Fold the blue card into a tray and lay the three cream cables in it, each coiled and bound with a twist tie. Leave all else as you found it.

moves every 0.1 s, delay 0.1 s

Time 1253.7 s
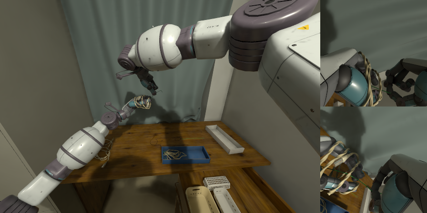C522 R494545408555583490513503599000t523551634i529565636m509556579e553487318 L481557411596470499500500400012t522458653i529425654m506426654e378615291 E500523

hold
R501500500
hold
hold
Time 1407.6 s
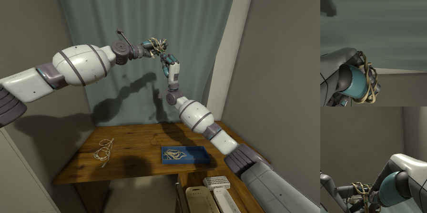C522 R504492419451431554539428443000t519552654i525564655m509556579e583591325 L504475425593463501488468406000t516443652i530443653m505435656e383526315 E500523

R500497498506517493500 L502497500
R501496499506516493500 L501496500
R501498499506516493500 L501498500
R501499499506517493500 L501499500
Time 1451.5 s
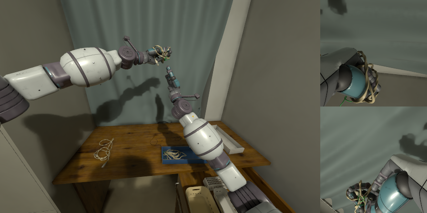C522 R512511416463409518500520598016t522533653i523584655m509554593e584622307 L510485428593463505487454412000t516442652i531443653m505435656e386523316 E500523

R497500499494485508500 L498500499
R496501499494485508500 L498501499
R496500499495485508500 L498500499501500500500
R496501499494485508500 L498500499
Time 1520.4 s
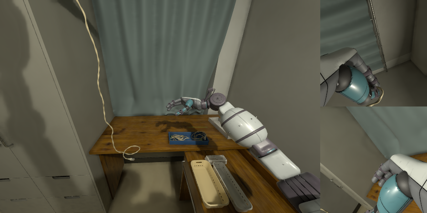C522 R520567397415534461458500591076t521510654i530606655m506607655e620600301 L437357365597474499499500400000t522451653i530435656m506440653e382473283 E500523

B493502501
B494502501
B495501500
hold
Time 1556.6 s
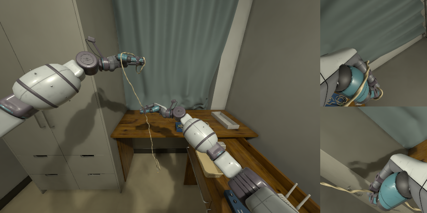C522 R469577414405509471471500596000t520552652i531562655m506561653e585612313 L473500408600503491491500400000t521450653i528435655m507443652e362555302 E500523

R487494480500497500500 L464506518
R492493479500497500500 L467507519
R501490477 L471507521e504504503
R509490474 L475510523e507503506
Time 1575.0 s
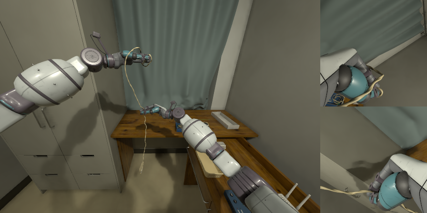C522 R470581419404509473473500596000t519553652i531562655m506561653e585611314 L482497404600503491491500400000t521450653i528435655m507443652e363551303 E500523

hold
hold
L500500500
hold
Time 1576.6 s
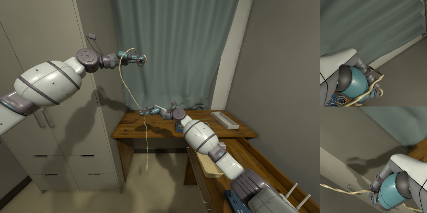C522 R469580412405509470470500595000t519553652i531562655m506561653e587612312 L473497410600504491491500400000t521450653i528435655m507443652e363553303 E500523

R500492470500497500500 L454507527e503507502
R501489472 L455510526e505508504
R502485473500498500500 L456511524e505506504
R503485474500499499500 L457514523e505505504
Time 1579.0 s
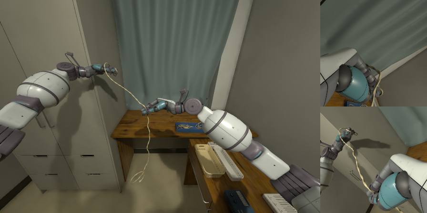C522 R479561380410528468466500594000t519553652i531562655m506562653e616598305 L423515438599510491491500400000t521450653i528435655m507443652e373554311 E500523

hold
hold
hold
hold
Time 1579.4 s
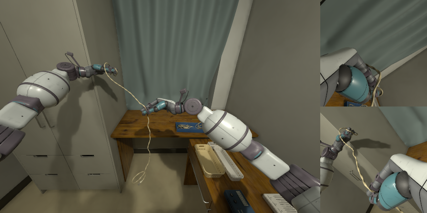C522 R479561380410528468466500594000t519553652i531562655m506562653e616598305 L423515438599510491491500400000t521450653i528435655m507443652e373554311 E500523

R500500500
hold
hold
hold
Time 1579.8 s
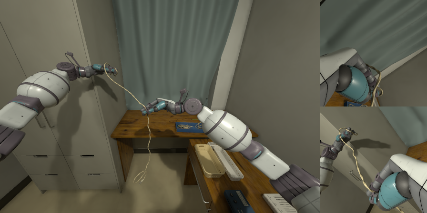C522 R479561380410528468466500594000t519553652i531562655m506562653e616598306 L423515438599510491491500400000t521450653i528435655m507443652e373554311 E500523

hold
hold
hold
hold
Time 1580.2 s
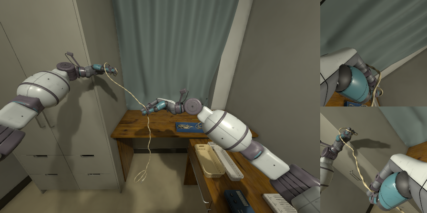C522 R479561380410528468466500594000t519553652i531562655m506562653e616598305 L423515438599510491491500400000t521450653i528435655m507443652e373554311 E500523

hold
R497521516498500505500e490516498 L512481486500500498500
R493541533496500510500 L524463471500500497500
R491551542495501512500 L531456462500500496500
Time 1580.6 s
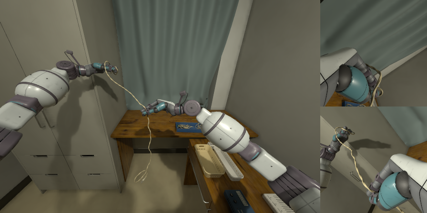C522 R479567384409524467466500594000t519553652i531562655m506562653e615599305 L426510434599508491491500400000t521450653i528435655m507443652e372555310 E500523

R491544544496502511500 L532460461500500496500
R492536546498504508500 L535468458
R493528549499506505500 L538476456e479496479
R495519551499507502500 L540484454499500499500e479495478
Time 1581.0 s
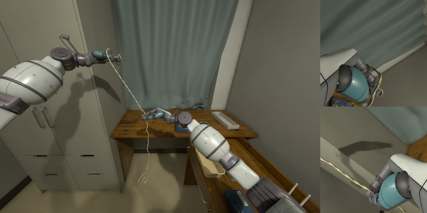C522 R475583403405510469469500595000t519553652i531562655m506562653e599615305 L440495418600505491491500400000t521450653i528435655m507443652e363554302 E500523

R496512553499508501500 L542489452e480495478
R499504553500510500500 L543497452e482496480
R502498553500511499500 L543504454500501500500e484496481
R506488553500512499500 L543511455
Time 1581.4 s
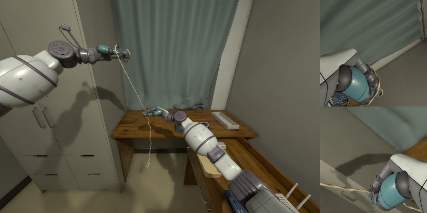C522 R474586425403508479479500598000t520553652i531562655m506562653e585614312 L458492398600503492492500400000t521450653i528435655m507443652e354553293 E500523

R507478551500513499500e488471520 L543516456
R505472547500512497500e491464522 L537527459499501501500
R502463543501510494500e490455525 L529533461500501502500
R497452539501507490500e488443527 L519540466500500504500
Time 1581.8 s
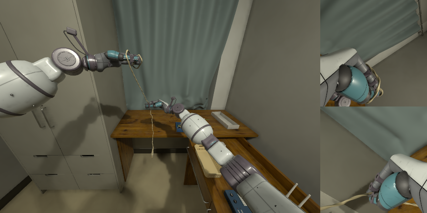C522 R476577446401510494494500600000t519553652i531562655m506562653e578603320 L474500380600504491491500400000t521449653i528435655m507443652e348552286 E500523

R493447533500505486500e487433527 L511547471500500505500
R493444525500503481500e489424524 L504550479500501506500
R497444517501502476500e489419519 L501550486500501508500
R502444510501502472500 L499549493501500509500
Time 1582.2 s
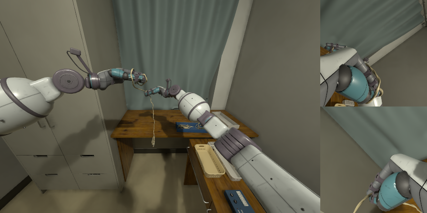C522 R474556458405531499499500600000t519553652i531562655m506562653e573576331 L479520369599511491491500400000t521450653i528435655m507443652e343553277 E500523

R504444504500501470500 L498548497501500509500
R507445496500501469500 L494549503500501510500
R509446490500501469500 L490547509500501510500e498507496
R512447482501500469500 L487546516501500510500
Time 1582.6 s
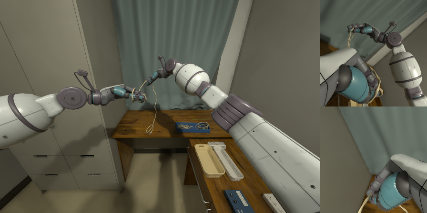C522 R477535459426567500500500600000t519553652i531562655m506562653e565543335 L477541369597524491491500400000t521450653i528435655m507443652e340558273 E500523

R515449475500500469500 L485544522501500510500
R518451466500500471500e494443487 L484542530501500509500
R517455459500500475500e507452486 L484539537501500508500
R515462451500499481500 L487535543500499506500
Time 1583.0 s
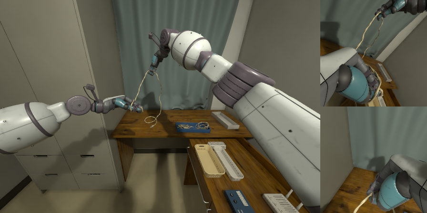C522 R485515447459591501501499600000t519553652i531562655m506562653e560518332 L470560379593536491490500400000t521450653i528435655m507443652e342562274 E500523

R513470446499499488500 L491529548500499504500
R508478443499499494500 L495520554e522513531
R504486442 L498513557e527511535
R500497447 L500503560e532508539
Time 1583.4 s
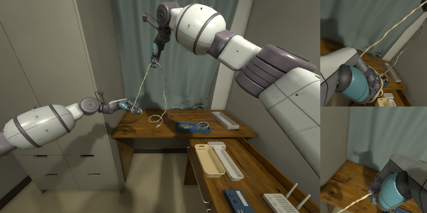C522 R490504428473596502501498600000t519553652i531562655m506562653e573508327 L467570397591540491490500400000t521449653i528435655m507443652e349569284 E500523

R498505453 L502495562e536504542
R493516456498498502500e528510495 L506487560e539498543
R488524456498496504500e528516497 L510481556500499499500e540493541
R483529455497493509500e528526499 L516472548500499497500
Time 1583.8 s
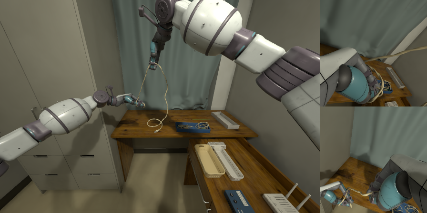C522 R488506405473596502501498600000t519553652i531562655m506562653e588509323 L468568424591540490490500401000t521449653i528435655m507443652e364571301 E500523

R479535457497491515500e530540501 L520469539499499496500
R478539463496488521500 L521465530499498494500
R478541470495485525500i498484493 L520463524499498492500
R480543478493484527500 L517463518498499491500
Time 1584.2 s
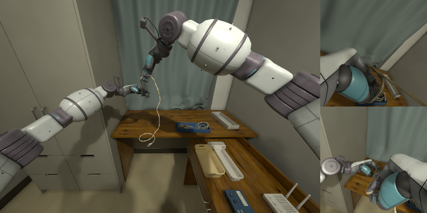C522 R479521390453588495489499599000t521556651i531566656m506563654e599524323 L476554440593535491490501400000t521450653i528435655m507444652e379566315 E500523

R481543483493484528500e521575496 L514461514497500491500
R484547491492486529500 L511459506497500491500
R488550500491490529500 L510454497498500491500
R492553510490494530500 L506453487498500490500e495489499
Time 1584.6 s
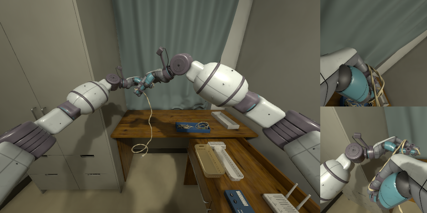C522 R471538386427564477470500595000t521557651i531567656m506563654e608553322 L482537443597523492491501400000t521450653i528435655m507444652e387562320 E500523

R495555520490497530500 L502451479498501490500e488489494
R500556532490499528500 L497451470499501491500e479489488
R503553542491500526500 L496452461499501492500e473490483
R504548549494502520500 L494458455499501494500e468489479
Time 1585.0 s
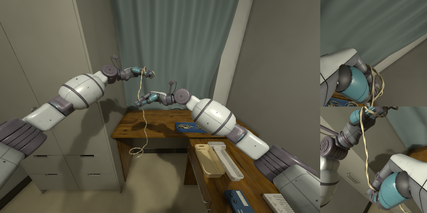C522 R469558395410528468466500594000t521557651i531566656m506562654e606586317 L483517434599510492492500400000t521449653i528435655m507444652e383558318 E500523

R504543553496504513500 L494463451499501495500e467487476
R505536555497505509500 L494467449e467485474
R505533552498506506500 L496471451e470485474
R503525533 L498484469500501499500e482492484
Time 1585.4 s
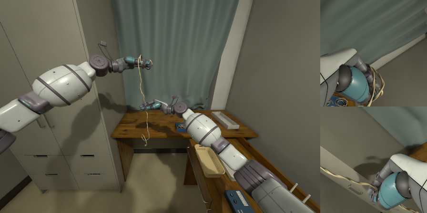C522 R471572415406512469469500595000t521557651i531566656m506562654e591604316 L482503417600504492492500400000t521449653i528435655m507444652e369552308 E500523

R502509514 L500494488e494498495
hold
Lt503476491i500520492m500502499
Lt502483494i501515494m499500500
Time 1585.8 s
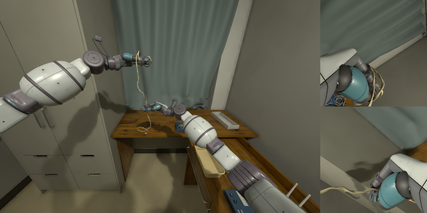C522 R472578423404509473472500596000t521557651i531566656m506562654e585606317 L481499409600504491491500400000t521449653i528435655m507444652e364550304 E500523

Lt502486495i502514495m499499500
L498500499i503514495
hold
hold
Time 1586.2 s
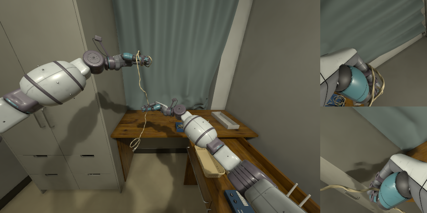C522 R472578423404509473473500596000t521557651i531566656m506562654e585606317 L481499409600503491491500400000t522449653i530435656m506442652e365550305 E500523

hold
hold
hold
hold
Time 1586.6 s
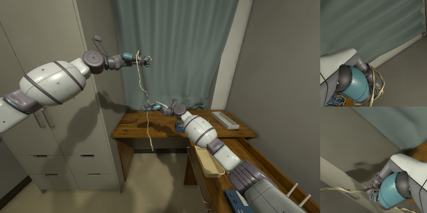C522 R472578423404509473473500596000t521557651i531566656m506562654e585606317 L481499409600503491491500400000t521449653i530435656m506442652e364550304 E500523

hold
hold
hold
hold
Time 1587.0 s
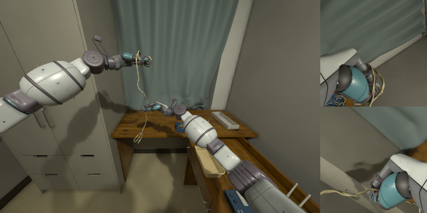C522 R472578423404509473473500596000t521557651i531566656m506562654e585606317 L481499409600503491491500400000t521449653i530435656m506442652e365550304 E500523

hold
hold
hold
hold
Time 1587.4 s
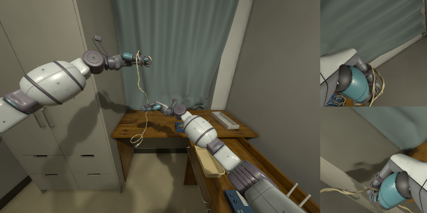C522 R472578423404509473473500596000t521557651i531566656m506562654e585606317 L481499409600503491491500400000t521449653i530435656m506442652e365550304 E500523

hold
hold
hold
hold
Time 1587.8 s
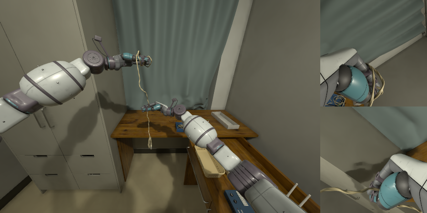C522 R472578423404509473473500596000t521557651i531566656m506562654e585606317 L481499409600503491491500400000t521449653i530435656m506442652e365550304 E500523

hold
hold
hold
R500497519500506501500 L500502473
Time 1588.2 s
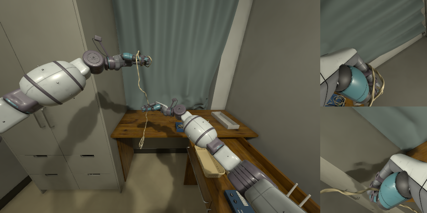C522 R472578423404509473473500596000t521557651i531566656m506562654e585606317 L481499409600503491491500400000t521449653i530435656m506442652e365550304 E500523

R500493537500512500500 L500506447
R499486543500514498500 L497510436500499501500e462493458
R498479542501513496500 L497516439500500502500t502484494i499516494m500501499e466493459
R500468542501512492500 L498527448500501503500t502481493i499518493m501502499e472500463
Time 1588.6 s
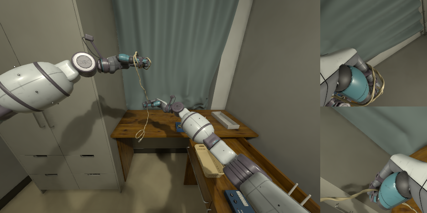C522 R472574438401510487487500599000t521556651i531566656m506562654e582601320 L481502389600504492492500400000t521449653i530435656m506442652e354549294 E500523

R501459541500510487500 L500539459500501504500t502478491i499520492m501503498e477506467
R502450535501507482500 L499545471500501506500t503475490i499522491e482507472
R502448526501504477500 L498549479500501508500t503472488i498523490m500505498
R503446516501503473500 L496549486501501509500t503471487i498524489m500505497
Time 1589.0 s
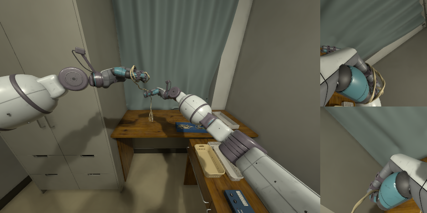C522 R472558454404529498498500600000t521556651i531566656m506562654e577579330 L480519373599510492492500400000t522449653i530435656m507443652e344550279 E500523

R505443508500502470500e482414511 L495548491501501509500
R508445501500501469500e479415505 L492548499501500510500
R511445495500500469500 L490548505501500510500
R514447487500500469500 L488547512500500510500
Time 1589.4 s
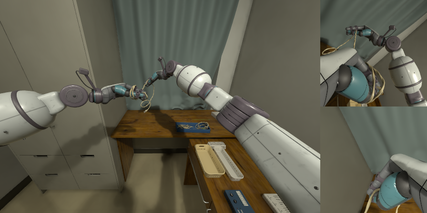C522 R476536457424565500500500600000t521556651i531565656m506562654e570545335 L477539371597523491491501400000t522448653i530435656m506443652e341554274 E500523

R515448480500500469500 L486546519500500510500e501508501
R516451469501500471500 L484543528500500509500e504508507
R517454460500499474500 L483539536501499508500e507510512
R516462452499500479500 L486536543500499506500e512514519
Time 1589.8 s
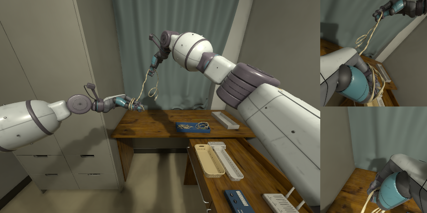C522 R484516447457590501501499600000t521556651i531565656m506562653e563518331 L471558380593535491490500400000t522448653i530435656m506443652e342558274 E500523

R513467446499500486500 L490528549500499505500e517514525
R508478442499499492500 L494520554e522513531
R505488442499499496500e540490488 L498512557e527512536
R501498449e536497490 L501502561e532509540
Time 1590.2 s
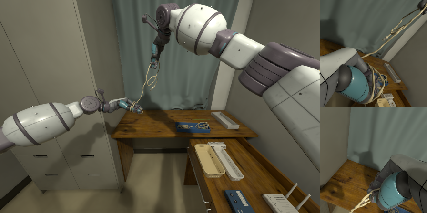C522 R489504424474596502501499600000t521556651i531565656m506562653e575506326 L467569400591540491490500400000t522448653i530435656m506443651e348565284 E500523

R498508455498498501500e531504493 L502493562e536504542
R492519457498497504500e530514496 L506484560500499499500e539498542
R486525455498495507500e531522497 L511478555500499498500e540494540
R481532456497492513500e533534499 L517470546500499496500e538491535
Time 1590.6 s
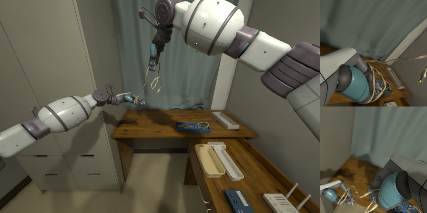C522 R488508405472596502500498600000t521556651i531565656m506562653e589507322 L468566425591540490490499401000t522448653i530435656m506444651e363567301 E500523

R479537459496489518500e533546501 L521466536500499495500e535489530
R479542467495486522500e532559502 L522463528500498494500e531489524
R479543474495484526500e529568501 L520461522500498492500e526489519
R481546482493485527500e525575499 L516461515499499492500
